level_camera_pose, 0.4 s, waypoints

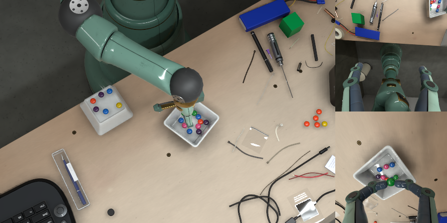R 77 1046 368, 5 100 2, -30 0 95, 9, tips 0 -10 84, 0 9 85. L 160 843 624, 0 100 0, -84 0 -54, 83, tips 0 50 96, 0 -49 97. Camera 1112, 4 94 33, 100 -4 0
R519762342505600502470500595009t500500500i500500500 L540711406500600500416500446083t500500500i500500500

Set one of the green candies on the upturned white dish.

R488762347504600503431500573000t500501500i500497498
